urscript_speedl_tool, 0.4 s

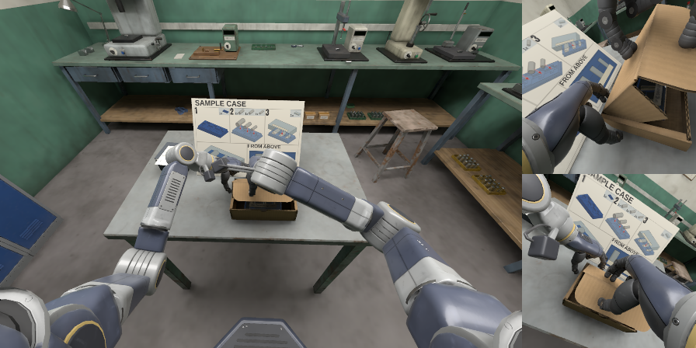R -27 441 373, -19 98 9, 3 -8 100, 43, tips 14 17 125, 23 76 125, 6 75 125, -10 40 66, -21 39 60. L -81 543 464, 24 97 -3, -78 17 -60, 71, tips 15 -4 124, 24 -89 125, 6 -90 125, -10 -40 66, -21 -39 60. Base. Camera 594, 0 73 69, 100 0 0

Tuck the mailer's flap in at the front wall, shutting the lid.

speedl(in_tool([-0.013, 0.011, 0.053, -0.61, 0.01, -0.13]), a=5) # right
rq_move(142) # right
set_thumb([0.002, 0.002, -0.003]) # right
set_index([0.000, 0.000, 0.000]) # right
set_middle([0.000, 0.003, 0.000]) # right
set_ring([0.000, 0.000, 0.000]) # right
set_little([0.000, 0.000, 0.000]) # right
speedl(in_tool([0.000, 0.000, 0.000, 0.00, 0.00, 0.00]), a=5) # left
rq_move(66) # left
set_thumb([0.000, 0.000, 0.000]) # left
set_index([0.000, 0.000, 0.000]) # left
set_middle([0.000, 0.000, 0.000]) # left
set_ring([0.000, 0.000, 0.000]) # left
set_little([0.000, 0.000, 0.000]) # left
set_base([0.000, 0.000, 0.000])
